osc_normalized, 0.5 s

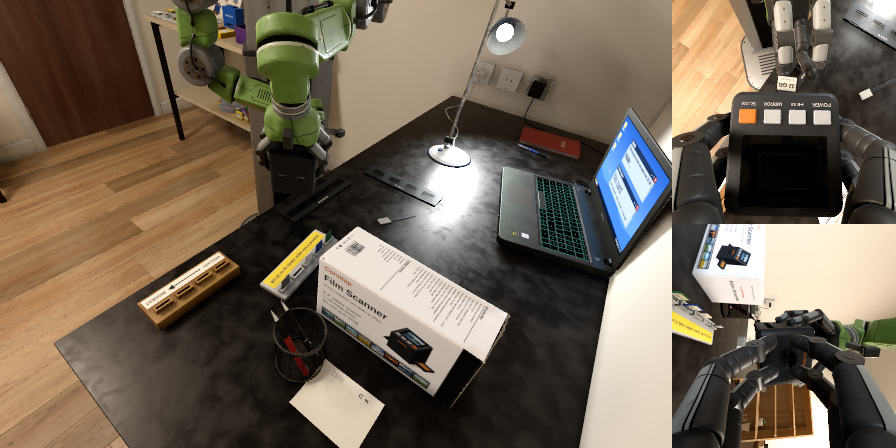R 392 21 931, 99 -10 11, -10 10 99, 13, tips 18 -14 147, 18 14 147, -18 15 146, -18 -14 147. L 470 -15 948, -41 6 -91, 23 97 -4, 79, tips 18 48 146, 18 -47 146, -18 -47 146, -18 48 146. Base. Camera 1058 -51 1303, -73 17 -66, 15 99 8

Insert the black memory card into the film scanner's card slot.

[0.018, -0.011, 0.024, 0.033, 0.088, 0.001, 0.80, 0.000, 0.000, 0.000, 0.000, 0.000, 0.000, 0.000, 0.000, 0.000, 0.000, 0.000, 0.000, -0.004, 0.005, 0.001, 0.007, 0.012, 0.012, -0.01, 0.000, 0.000, 0.000, 0.000, 0.000, 0.000, 0.000, 0.000, 0.000, 0.000, 0.000, 0.000, 0.000, 0.000, 0.000]
